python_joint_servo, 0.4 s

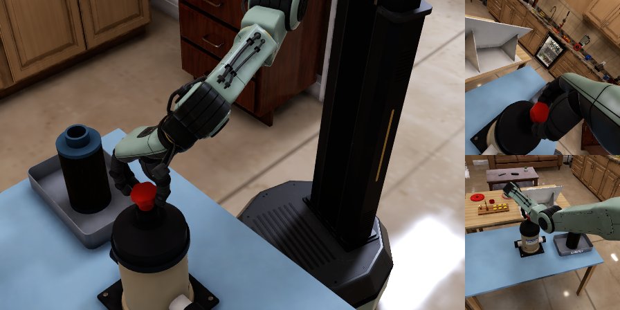R joints -39 48 46 -37 -99 95, 676 327 348, 0 0 -100, 50 -87 0, 47, tips 17 21 149, 30 88 150, 8 87 150, -13 52 68. Torso joints 842. Camera 904 1093 1155, -35 -65 -67, -88 47 1
arm.servo_j([-0.687, 0.836, 0.799, -0.647, -1.722, 1.662])
arm.gripper.move(0.047)
arm.move_thumb(0.017, 0.021, 0.149)
arm.move_index(0.030, 0.088, 0.150)
arm.move_middle(0.008, 0.087, 0.150)
arm.move_ring(-0.013, 0.052, 0.068)
torso.move(0.842)

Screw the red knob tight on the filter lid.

arm.servo_j([-0.686, 0.763, 0.944, -0.654, -1.688, 1.498])
arm.gripper.move(0.051)
arm.move_thumb(0.019, 0.021, 0.149)
arm.move_index(0.030, 0.091, 0.150)
arm.move_middle(0.008, 0.090, 0.150)
arm.move_ring(-0.013, 0.049, 0.076)
